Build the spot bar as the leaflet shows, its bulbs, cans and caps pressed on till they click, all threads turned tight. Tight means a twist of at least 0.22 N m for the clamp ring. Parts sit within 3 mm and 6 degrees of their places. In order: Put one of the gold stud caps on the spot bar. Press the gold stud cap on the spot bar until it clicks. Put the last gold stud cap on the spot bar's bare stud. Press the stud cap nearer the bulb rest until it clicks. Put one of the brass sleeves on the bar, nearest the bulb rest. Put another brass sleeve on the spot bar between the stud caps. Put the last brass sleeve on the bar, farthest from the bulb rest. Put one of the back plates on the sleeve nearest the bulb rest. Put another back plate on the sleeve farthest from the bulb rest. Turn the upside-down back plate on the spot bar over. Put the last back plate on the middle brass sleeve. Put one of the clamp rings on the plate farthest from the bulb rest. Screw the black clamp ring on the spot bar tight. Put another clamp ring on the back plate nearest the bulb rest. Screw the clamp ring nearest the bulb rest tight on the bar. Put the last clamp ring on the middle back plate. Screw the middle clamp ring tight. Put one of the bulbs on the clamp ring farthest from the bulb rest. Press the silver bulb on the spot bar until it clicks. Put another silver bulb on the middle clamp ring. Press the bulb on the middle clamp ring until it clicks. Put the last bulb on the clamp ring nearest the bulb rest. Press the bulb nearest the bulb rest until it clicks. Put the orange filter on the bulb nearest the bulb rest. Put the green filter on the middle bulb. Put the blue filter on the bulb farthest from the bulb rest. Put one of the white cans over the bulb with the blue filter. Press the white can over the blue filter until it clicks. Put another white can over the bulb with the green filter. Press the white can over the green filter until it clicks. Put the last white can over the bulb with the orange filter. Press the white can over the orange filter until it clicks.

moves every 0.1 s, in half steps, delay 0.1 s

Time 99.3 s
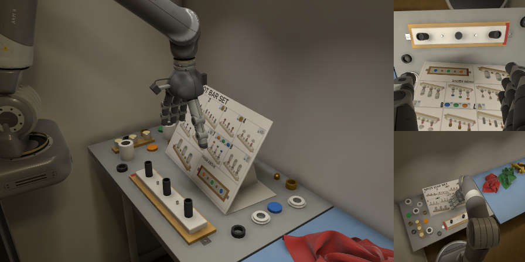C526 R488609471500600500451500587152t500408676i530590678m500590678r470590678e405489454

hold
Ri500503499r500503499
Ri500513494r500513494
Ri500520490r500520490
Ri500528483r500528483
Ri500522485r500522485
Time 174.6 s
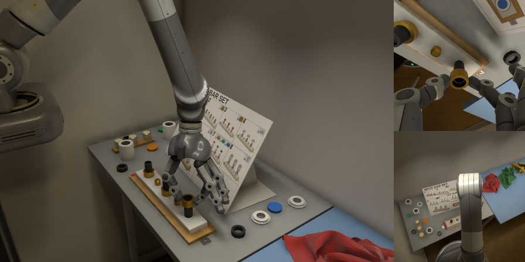C526 R489643435494597476594497466029t500472675i530595676m500525678r470599675e450488469

R500510500
R500510500
R500510500
R500510500
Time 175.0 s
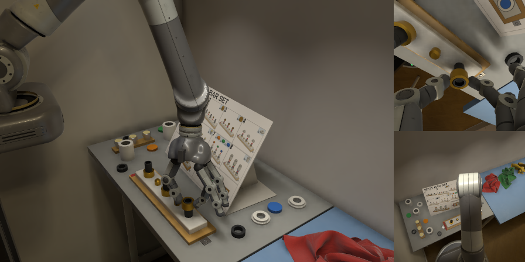C526 R489645435494597476594497466029t500472675i530595676m500525678r470599675e451490470

R500510500
R500510500
R500510500
R500510500
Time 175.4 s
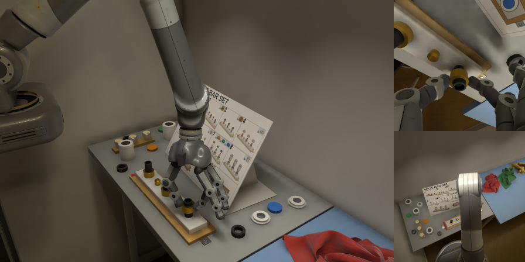C526 R489647435495597476594497465029t500472675i530595676m500525678r470599675e453491470

R500512500
R500512500
R500510500
R500510500
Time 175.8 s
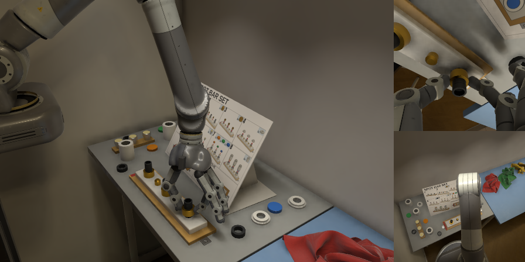C526 R489650435494597476594497466029t500472675i530595676m500525678r470599675e454494470

R498510501
R498508501
R500504500
hold
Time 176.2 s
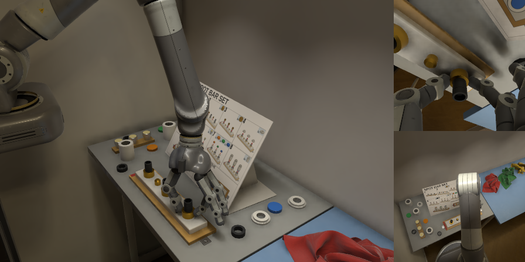C526 R489652435494597476594497466029t500472675i530595676m500525678r470599675e456495470

hold
Rt500508498m500489497
Rt500501500m500498500
Rt500499500m500501500
Rt500497500m500502500
Rt500496500m500503500
Rt500494500i500505498m500506500r500505497
Ri500515492r500515491
Rt500496500i500517491r500516490
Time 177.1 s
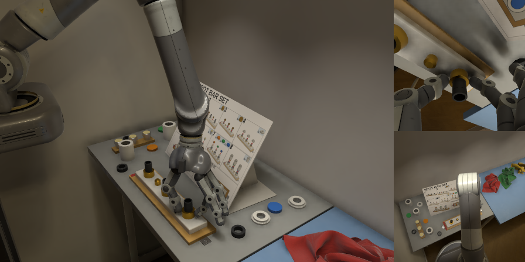C526 R489652435495597476594497466038t500468676i530596675m500529678r470599675e456495470

Rt500497500i500516490r500515490
Ri500514490r500511491
R500496500i500512491r500509492
R500488500i500509493r500505496
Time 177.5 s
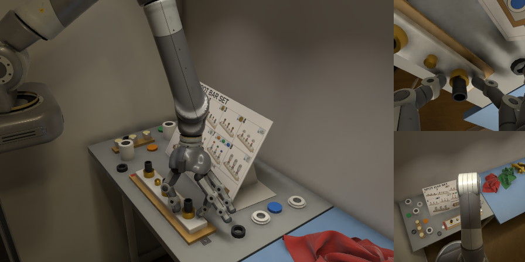C526 R489652435495597476594497466045t500464676i530615664m500533678r470619662e456495470

R500480500t500501500r500503497
R498478501r500503497
R498482501i500501499r500505496
R500490500r500503497
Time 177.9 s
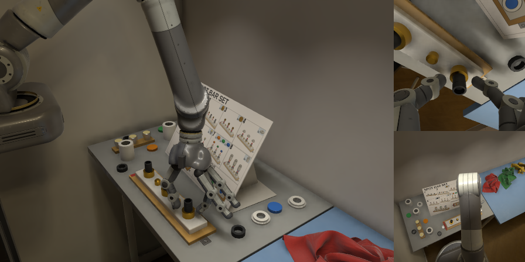C526 R489648435495597476594497465045t500464676i530624658m500533678r470618663e453492470

hold
Rr500505496
Rr500507494
Rt500499501m500502501r500508493
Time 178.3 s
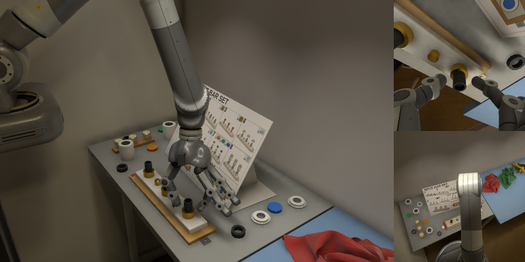C526 R489647435495597476594497466045t500465676i530624657m500533678r470617664e453491470

Rt500487504m500513503
Rt500467506m500533505
Rt500454502m500547501
Rt500458497m500544496r500503497
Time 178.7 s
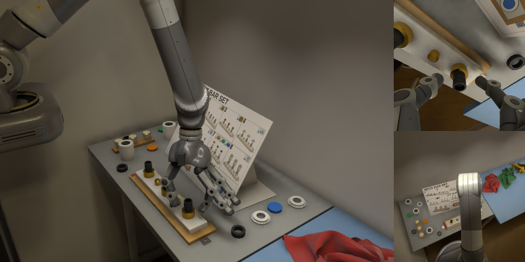C526 R489647435495597476594497466070t500453680i530624657m500546682r470622659e453491470

Rt500473495
Rt500482495r500503497
hold
Rt500494498
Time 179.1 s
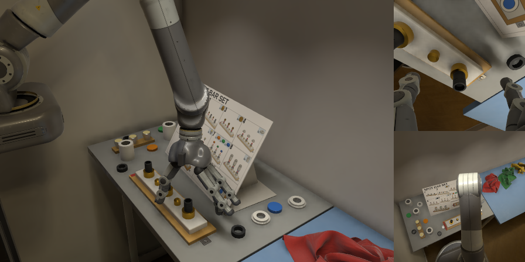C526 R489647435495597476594497466152t500413678i530624657m500589678r470622659e453491470

R500494500t500505499m500493500r500503497
R500484500500504500500t500512500m500488500
R500468500502514499500m500489500
R502452499503526497500t500510499m500489499r500503497
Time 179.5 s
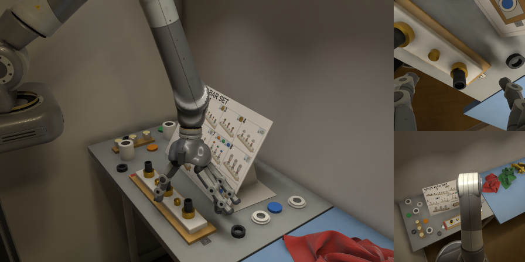C526 R489646435494597476593497464145t500414677i530624657m500583679r470622660e452490470

R501452498505538496500t500507499m500489499
R499468498505548496500t500507500m500489500
R507484494505552494500t500507500m500488500
R519496488504554493500t500507500m500487501
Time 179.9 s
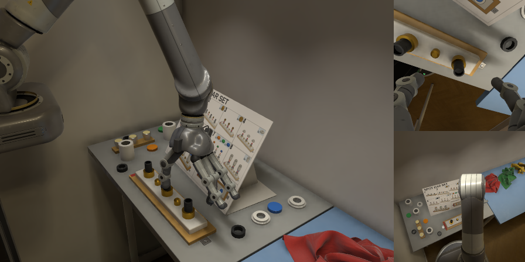C526 R489636435491598482580496440121t500424676i530624657m500569678r470621660e447485467

R532500480504556493500t500508499m500488500
R551500468504556493500t500508499m500488500
R565500460504554491500t500508500m500488499
R571500459502554491500t500509500m500495500
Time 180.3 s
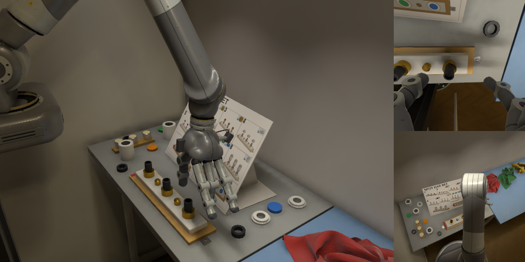C526 R496636431490599488547494412098t500433676i530624657m500554678r470621660e451487464

R572500462500554492500t500510500m500495498
R570500469499554490500t500510500m500497497
R567500479499554490500t500510500
R561500487497554490500t500510499m500499499
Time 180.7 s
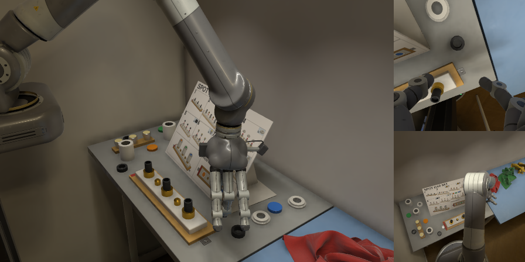C526 R512636423493599493506493400080t500443676i530624657m500546676r470621660e458496462

R555502496495548491500t500501500m500497500
R550506506496538493500t500503500i500497503m500491499r500502498
R545516512498528494500t500503498i500501500m500499500r500504496
R541532519499516496500t500506500i500498502m500495499r500503497
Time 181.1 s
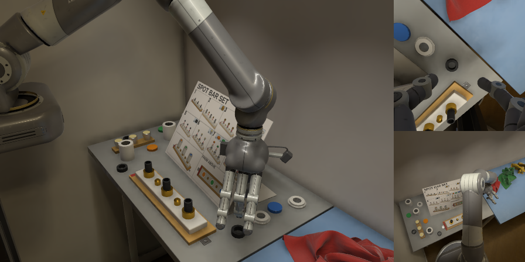C526 R525636421495600492468491406070t500449676i530624657m500542675r470621661e463504466

R536546525t500511499i500496504m500490498r500499500
R531556527t500501498i500501499m500504500r500503497
R523552521499500498500t500499498r500503497
R514538513r500505496
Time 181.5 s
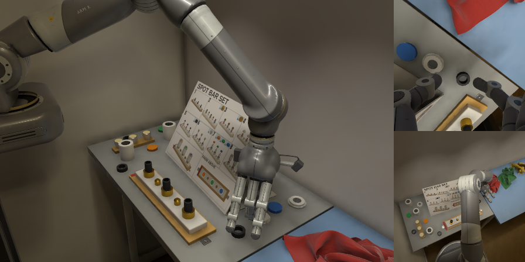C526 R533646426496600492461491408055t500457675i530621660m500535674r470616664e468515468

R507520510
R504508505r500505496
Rr500505496
Rr500504496
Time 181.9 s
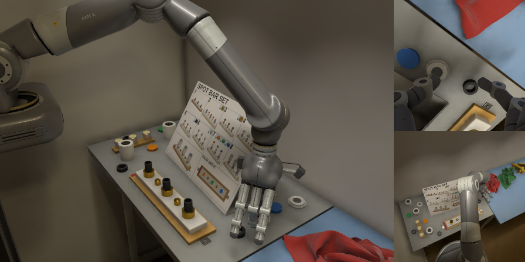C526 R535652428497600492461491408067t500453673i530625657m500544675r470621661e470520469

hold
R500502500r500504497
R500508500r500503497
R499516498r500503497
R499528498
